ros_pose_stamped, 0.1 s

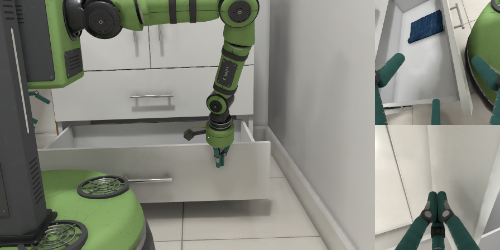R 268 -483 229, 34 0 -94, 81 50 29, 2. L 330 78 377, 15 -81 -57, -98 -19 1, 102. Camera -834 -407 668, 96 2 -27, 1 -100 -4
right_pose: {position: {x: 0.2680, y: -0.4834, z: 0.2289}, orientation: {x: 0.492, y: 0.854, z: 0.087, w: 0.148}}
right_gripper: {position: 0.0018}
left_pose: {position: {x: 0.3301, y: 0.0779, z: 0.3766}, orientation: {x: 0.686, y: -0.562, z: 0.354, w: 0.299}}
left_gripper: {position: 0.1020}

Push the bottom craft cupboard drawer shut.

right_pose: {position: {x: 0.2705, y: -0.4834, z: 0.2290}, orientation: {x: 0.492, y: 0.854, z: 0.086, w: 0.148}}
right_gripper: {position: 0.0005}
left_pose: {position: {x: 0.3301, y: 0.0780, z: 0.3766}, orientation: {x: 0.686, y: -0.561, z: 0.354, w: 0.299}}
